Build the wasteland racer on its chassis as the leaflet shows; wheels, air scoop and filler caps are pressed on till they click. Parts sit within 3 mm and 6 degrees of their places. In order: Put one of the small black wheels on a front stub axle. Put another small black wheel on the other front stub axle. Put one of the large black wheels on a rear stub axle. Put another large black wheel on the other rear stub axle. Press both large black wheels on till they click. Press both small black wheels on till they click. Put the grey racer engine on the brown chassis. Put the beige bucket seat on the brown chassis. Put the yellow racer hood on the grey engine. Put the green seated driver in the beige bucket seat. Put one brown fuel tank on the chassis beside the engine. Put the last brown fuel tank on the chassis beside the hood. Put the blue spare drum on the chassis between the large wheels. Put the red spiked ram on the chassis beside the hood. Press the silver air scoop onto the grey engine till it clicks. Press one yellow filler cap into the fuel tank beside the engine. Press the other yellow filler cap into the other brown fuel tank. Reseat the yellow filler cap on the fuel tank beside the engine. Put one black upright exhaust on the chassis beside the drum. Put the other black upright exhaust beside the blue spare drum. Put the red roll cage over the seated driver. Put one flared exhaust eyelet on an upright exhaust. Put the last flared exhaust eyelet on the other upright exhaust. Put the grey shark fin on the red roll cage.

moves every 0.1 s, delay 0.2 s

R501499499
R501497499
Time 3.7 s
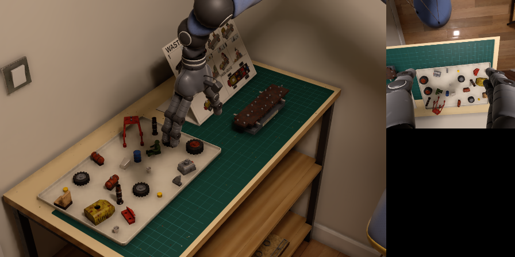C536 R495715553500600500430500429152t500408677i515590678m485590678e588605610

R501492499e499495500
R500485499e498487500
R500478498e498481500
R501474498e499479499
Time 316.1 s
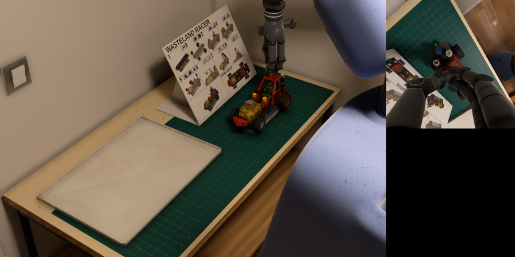C536 R563743674503600494525494403000t500490676i515508678m485506677e628620599

R499499498499503497500
R498500498498505496500
R497501498498504497500
R500503499
R500503498
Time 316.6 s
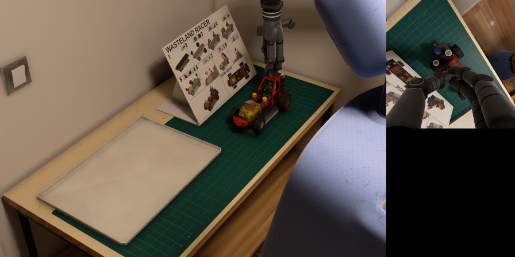C536 R562743674506600492521491403000t500490676i515508678m485506677e624620600

R501503498
hold
hold
R499499498
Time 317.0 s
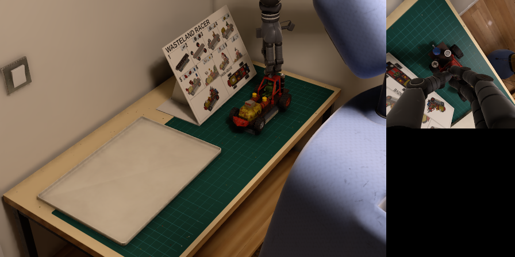C536 R563745674507599491519490402000t500491676i515508678m485506677e623622600

hold
hold
Rt500503499m500499500
Ri500496498
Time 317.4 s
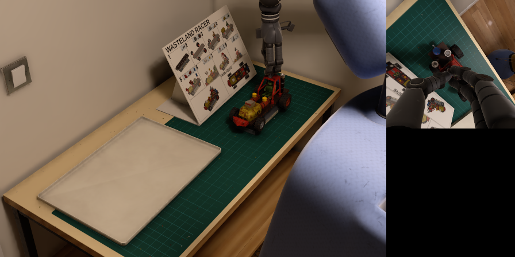C536 R562745674507599492519490402000t500491676i515508678m485506677e623622600

Rt500501500i500499500
Rt500499500i500501500m500501500
R500498498t500498500i500502500m500503500
Rt500496500i500503500m500504500
Rt500495500i500504500m500505500
R500496499t500491500i500509500m500509501
R499486500t500494500i500507500m500508501
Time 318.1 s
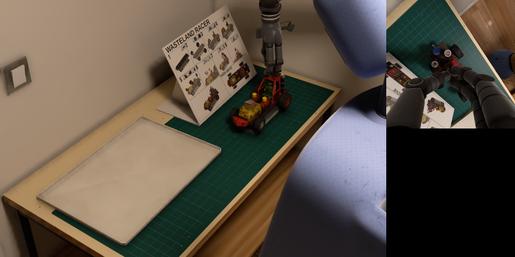C536 R562745674507599491519490402001t500487676i515511678m485509677e623622600

R498473500
R498460497m500503501
R499453492
R502455482m500501500e507478493
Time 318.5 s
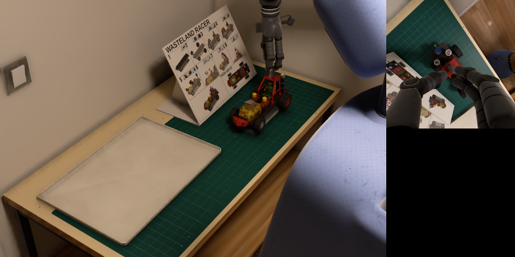C536 R562736675507599492519491402014t500481676i515518678m485517678e624617599

R504462474m500501500
R504472476
R503481483
R501491490
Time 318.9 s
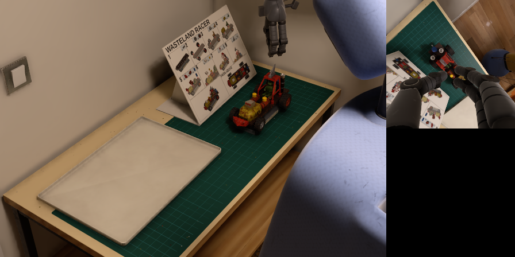C536 R563721667507599492519491402015t500481676i515518678m485518678e629609596

R499496495
hold
R500498498
hold
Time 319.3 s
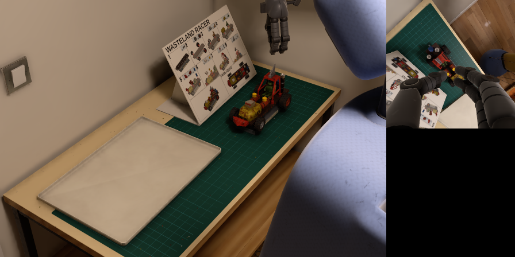C536 R563718664507599492519491402015t500481676i515518678m485518678e633607595

hold
hold
hold
hold
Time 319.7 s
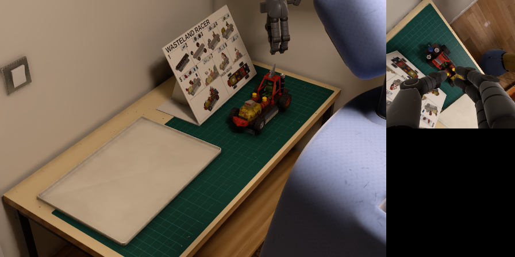C536 R563718664507599491519490402015t500481676i515518678m485518678e633607595

hold
hold
hold
hold
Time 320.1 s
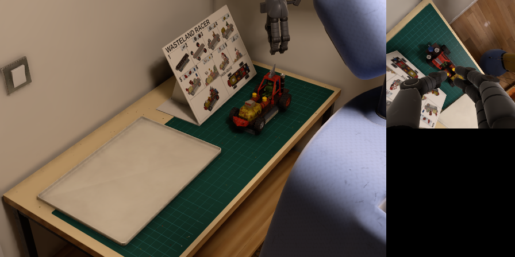C536 R563718664507599491519490402015t500481676i515518678m485518678e632607595

hold
hold
hold
hold
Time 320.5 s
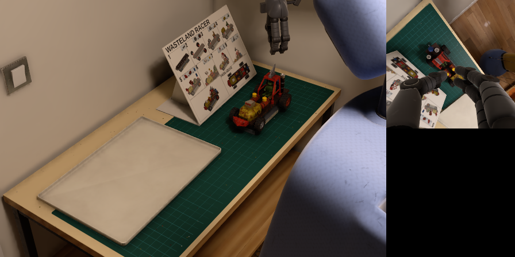C536 R563718664507599491519490402015t500481676i515518678m485518678e632607595

done
